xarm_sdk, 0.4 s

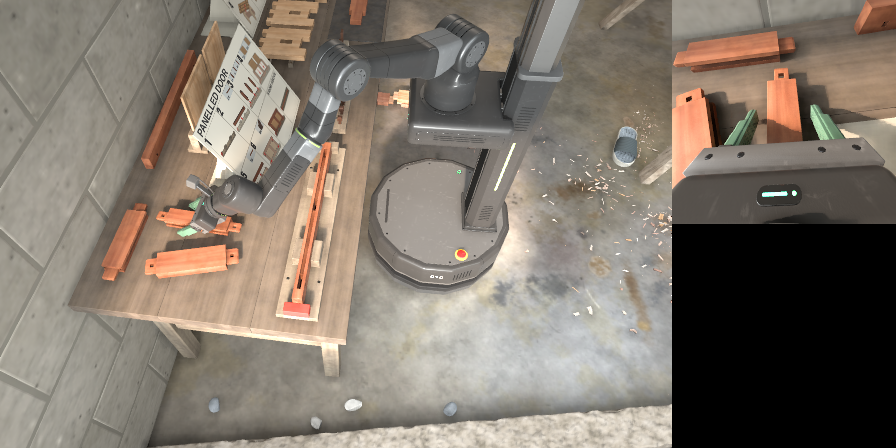R 740 497 798, 75 -5 -65, -7 -100 0, 76. Base. Camera 252 1159 1849, 8 -54 -83, -99 -12 -2
arm.set_servo_cartesian([739.8, 497.1, 798.0, -180.0, -49.1, -3.9])
arm.set_gripper_position(587)
base.move(0.0, 0.0, 0.0)

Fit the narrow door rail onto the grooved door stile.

arm.set_servo_cartesian([739.6, 498.0, 798.6, -180.1, -48.8, -3.7])
arm.set_gripper_position(278)
base.move(-0.2, -0.1, 0.0)
